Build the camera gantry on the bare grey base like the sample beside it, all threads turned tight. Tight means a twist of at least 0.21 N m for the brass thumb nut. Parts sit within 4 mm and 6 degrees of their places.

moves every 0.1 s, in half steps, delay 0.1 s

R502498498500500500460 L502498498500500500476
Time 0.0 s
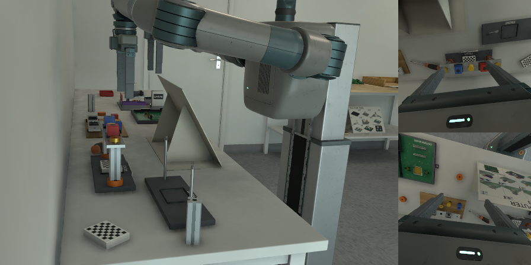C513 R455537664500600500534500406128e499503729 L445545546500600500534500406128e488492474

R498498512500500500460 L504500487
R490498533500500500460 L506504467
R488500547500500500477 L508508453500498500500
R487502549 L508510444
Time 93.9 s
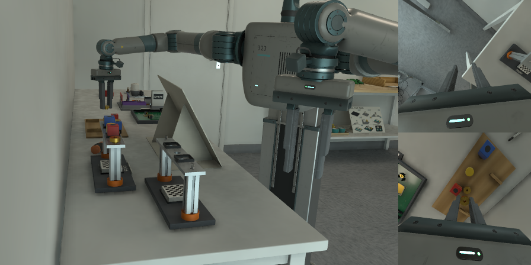C513 R400582687499600500432500427027e473506731 L549558422500600501414500550044e624503461

R559468368498494498500e460498475
R562478365498492498500e449500467
R564480363498492498500e444502462
R564482363500490500500e435506454
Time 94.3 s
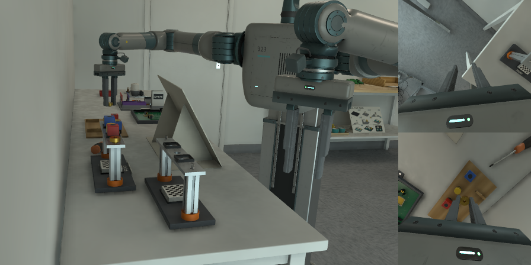C513 R409576666500600500434500425027e468506728 L549558422500600501414500550044e624503461

R564482365500490500500
R562480363498488500500
R562480365498488500500
R562482365498488500500
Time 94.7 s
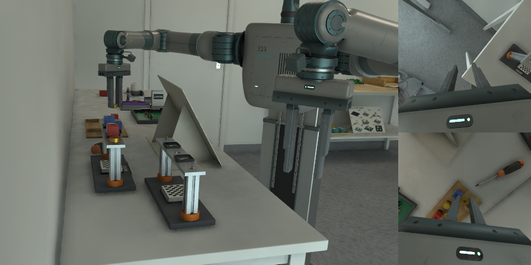C513 R418574645499600501438500421027e458506720 L549558422500600501414500550044e624503461

R562482363498490500500
R564482363498490498500
R564482363500490498500
R562480365500490500500
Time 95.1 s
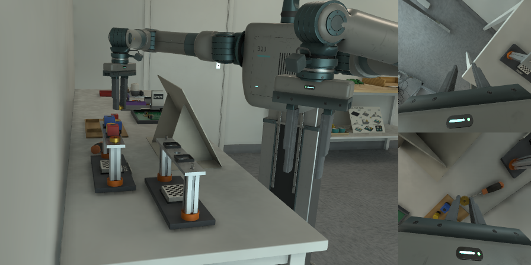C513 R426572626499600500442500418027e444506707 L549558422500600501414500550044e624503461

R562480365500490500500
R562480365498490500500
R562482363498488500500
R564482363498488500500
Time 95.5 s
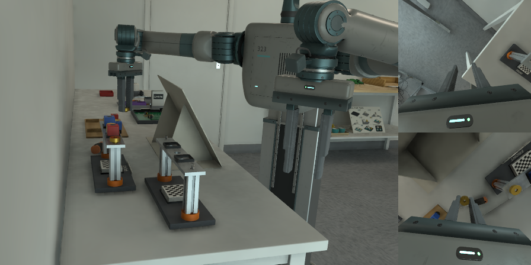C513 R437569601500600501448501415027e431508686 L549558422500600501414500550044e624503461

R564482363500488500500
R562480363498490500500
R562480365498490500500e469484330 Le494502501
R562480365498490500500e480482334
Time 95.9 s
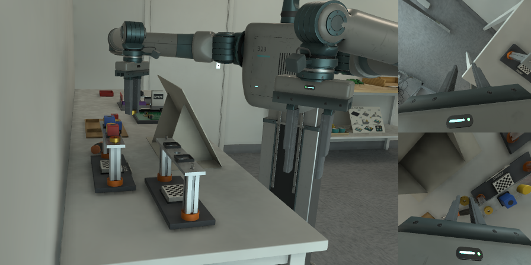C513 R446566580500600501453501412027e421509660 L549558422500600501414500550044e624503461

R562480365498490500500e490480334
R562480365500490500500e499484333 Le494502501
R562482365500488500500e510490335
R562484365498488502500e520492341
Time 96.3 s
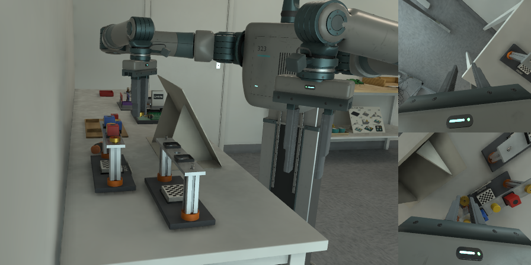C513 R456563558500600501458501409027e419506634 L549558422500600501414500550044e624502461

R562482365498488502500e529490345
R562480365498490502500e539486346
R562482365498490500500e546490352
R562482365498490500500e553490357
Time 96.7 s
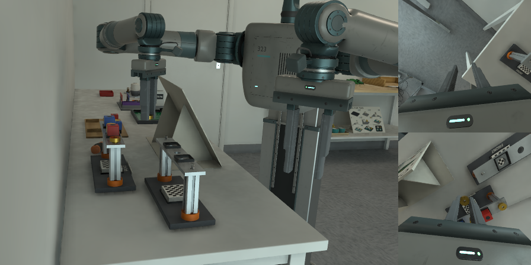C513 R465561537500600501464501407027e423504609 L549558422500600501414500550044e624503461

R562482365498490500500e560486362
R562482365498490500500
R560480364498490502500
R560480364498490502500
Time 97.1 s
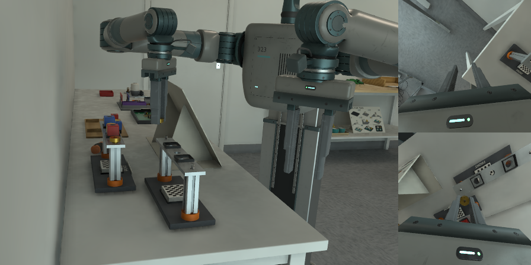C513 R474559518500600501468501405027e432502587 L550558422500600501414500550044e624503461

R560482366498490502500
R560482366498490500500
R558482366496490499500
R558486366
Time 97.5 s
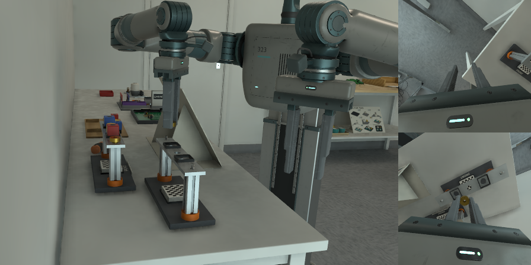C513 R485556493500600501474501403027e445499567 L550558422500600501414500550044e625503461

R557492368496494501500
R554510375498496502500
R548528389498496502500
R534548419
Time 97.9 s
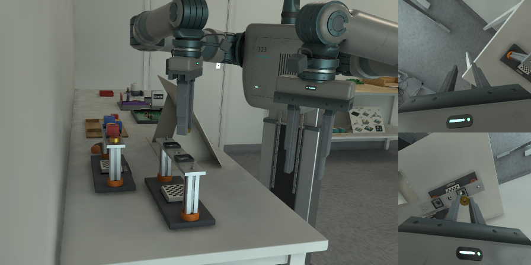C513 R494555472501600501478501403027e464498551 L550558421500600501414500550044e625503461

R519558450
R506550479
R499536494
R498520500
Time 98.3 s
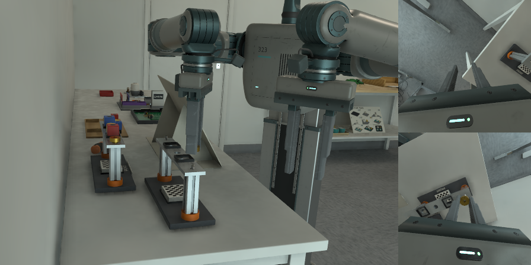C513 R499563461500600501479501402027e475502543 L550558421500600501414500550044e624503461

hold
R502504502
hold
hold
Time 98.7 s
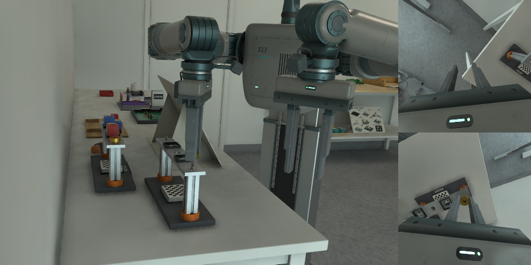C513 R499566460500600500479500402027e476503543 L550558422500600501414500550044e625503461

hold
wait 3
R497498508
hold
hold
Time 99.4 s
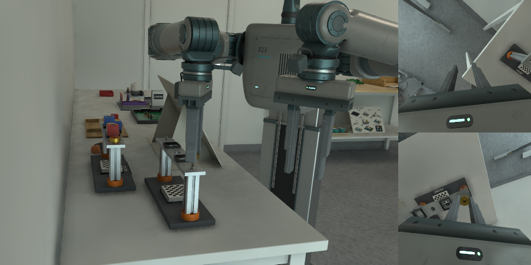C513 R499566461500600500479500402027e476504543 L550558421500600501414500550044e625503461

hold
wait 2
R501500504
R503504507
R503508507
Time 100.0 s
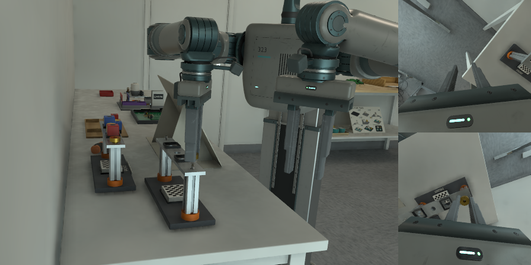C513 R499566461500600500479500402027e475504543 L550558422500600501414500550044e625503461

R503510507
R501512504
R501512504
R499512504
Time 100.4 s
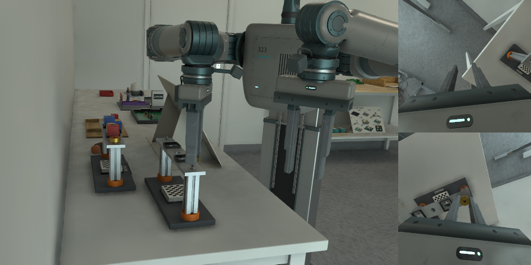C513 R499568461500600500479500402027e475505543 L550558422500600501414500550044e625503461

R499512504
R499510504
hold
hold
